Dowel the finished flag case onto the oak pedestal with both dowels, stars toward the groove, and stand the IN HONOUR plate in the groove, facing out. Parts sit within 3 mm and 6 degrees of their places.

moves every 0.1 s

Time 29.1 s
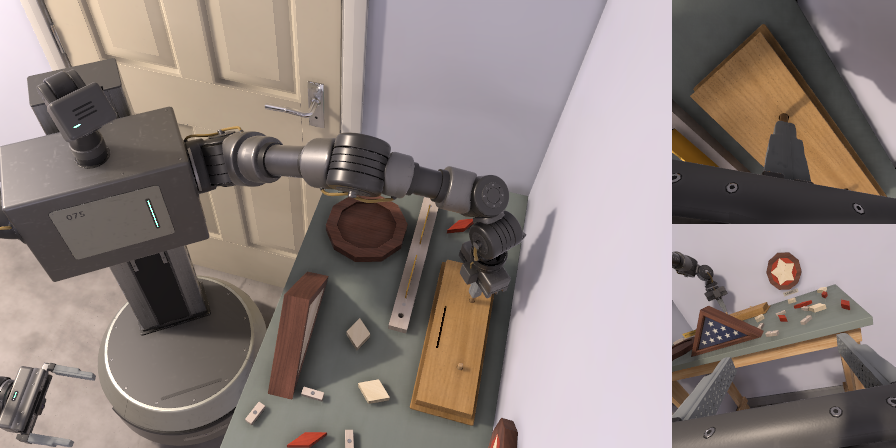C554 R384787348599507485485511402110e265814377 L574796412501600500538500408000e510712428

L500503500
L500507500
L500510500
L501512501
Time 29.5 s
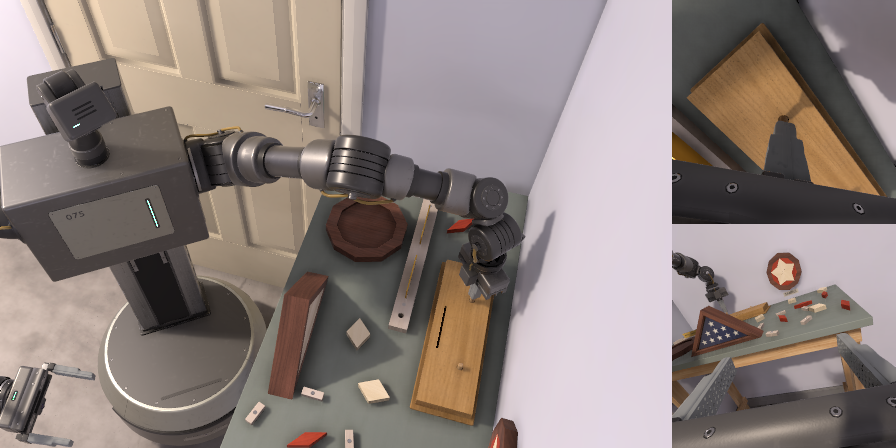C554 R384787348599507485485511402110e265814377 L574798411501600500538500408000e510712428

L501517501
L502520501500499501500
L502517501
L501511501
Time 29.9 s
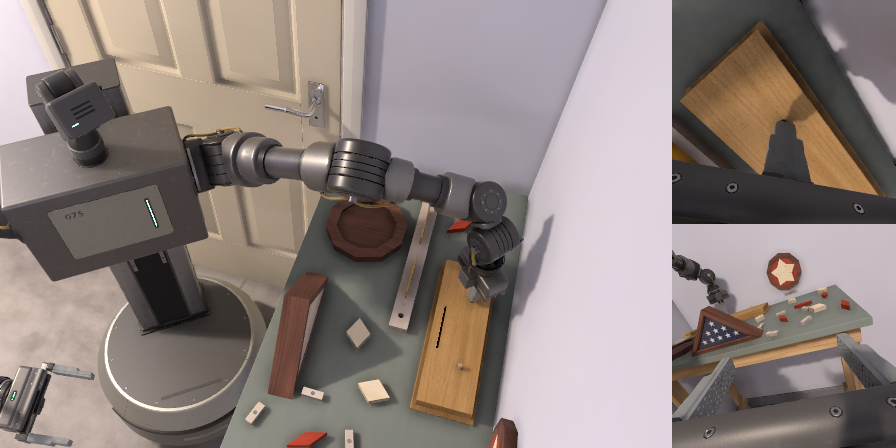C554 R383787348599507485485511402110e265814378 L574801412501600500539499408000e511714427

L500507501
L500503500
hold
hold
hold
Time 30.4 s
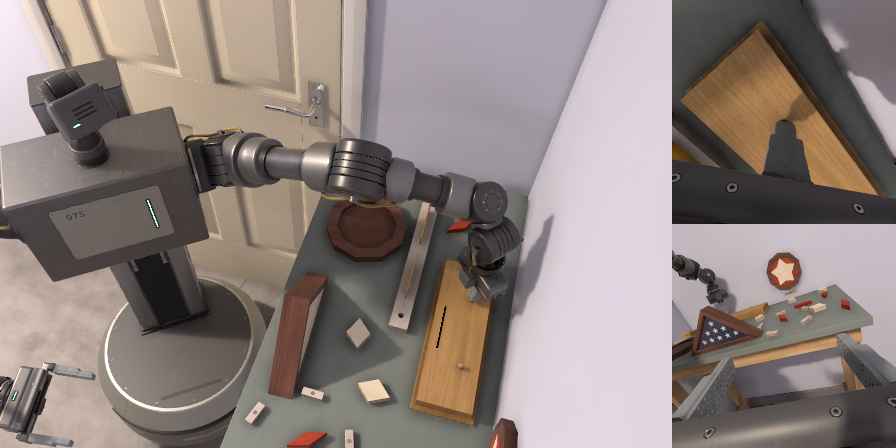C554 R384787348599507485485511402110e265814377 L574801412501600500539500408000e511714427

hold
L499494500500500500540
L497484500500499500540
L485473498498495501540
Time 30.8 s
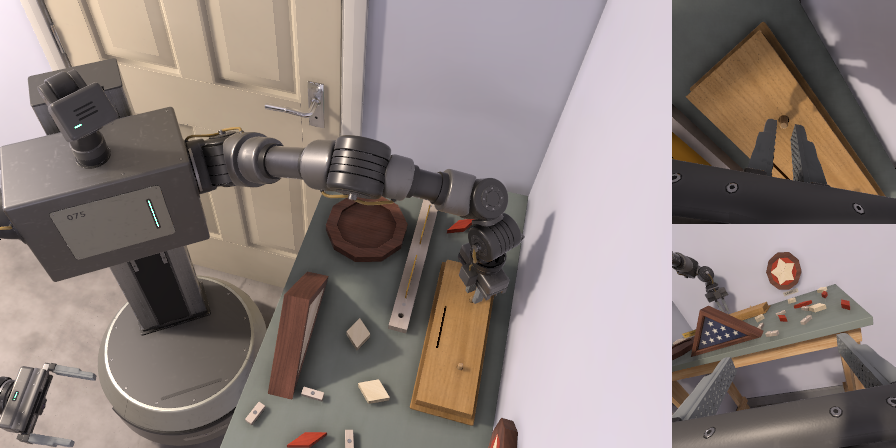C554 R384787348599507485485511402110e265814377 L574797411501600500540500408025e510712427

L470469497497491502540
L455473495496487504540
L445480494495484505534
L441486494494483506500
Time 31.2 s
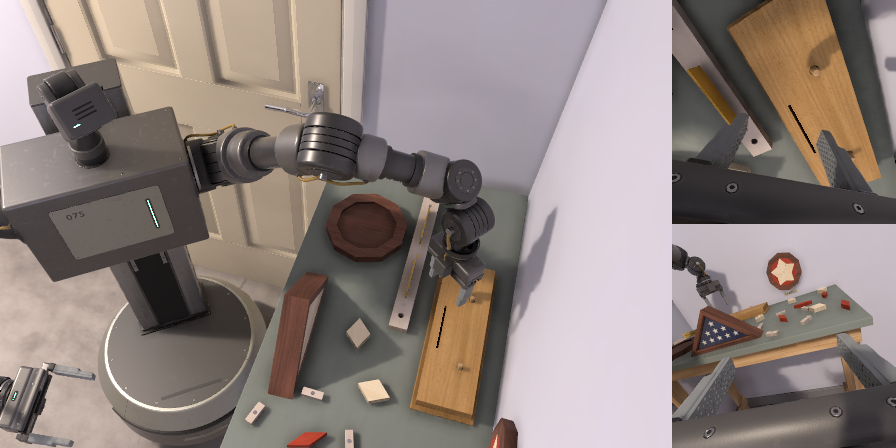C554 R384787348599507485485511402110e265814377 L555787409496600493557496418080e498699427

L440487494494483506500
L440487494493483506500
L440486493493483506500e460470510
L440486494493483507500
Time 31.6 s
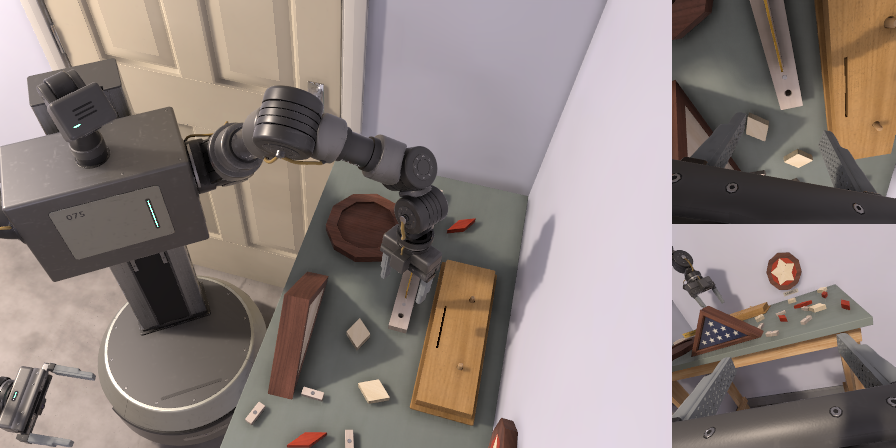C554 R384787348599507485485511402110e265814377 L531782407492598482575494434080e481686428

L440486494493483507500
L441487494493484506500e456482502
L442487494493485506500e453489494
L442487493492485506500e452492494
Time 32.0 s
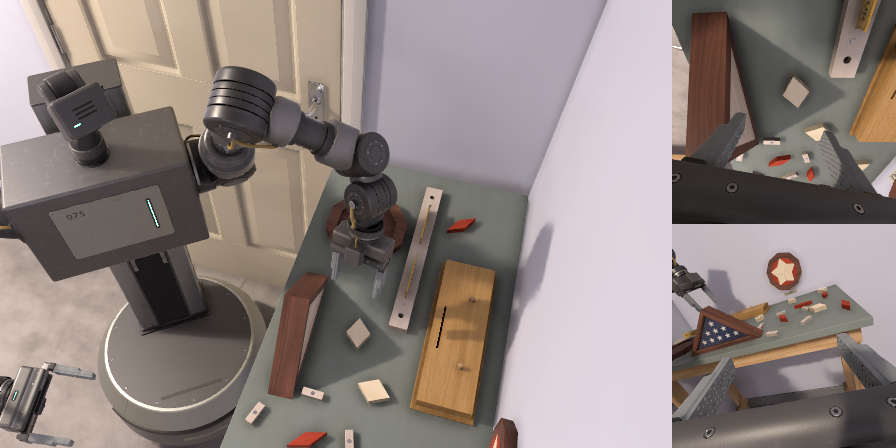C554 R384787348599507485485511402110e265814377 L507777405489595470588495453080e462678430

L443486493492485507500e453491502
L446487495492486507500e455490509
L452488496493488506500e459491512
L464491497494491504500
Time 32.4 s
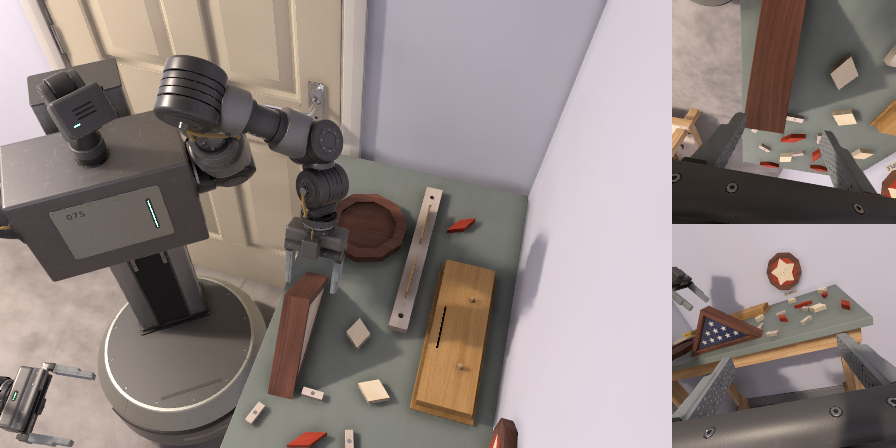C554 R384787348599507485485511402110e265814377 L486771403489590458596498471080e443674432

L477494497496494503500
L489498499
hold
L500500500500500501500
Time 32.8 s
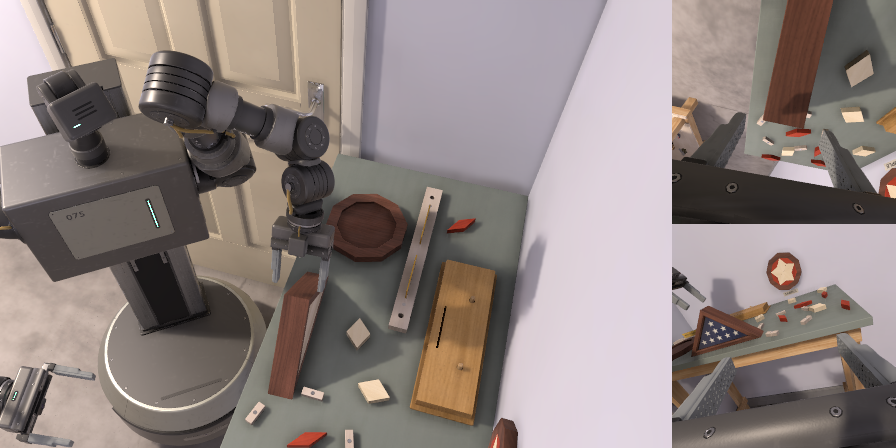C554 R384787348599507485485511402110e265814377 L482770403489589455597499475080e438673434

L500500500
hold
L500503499
L499508496
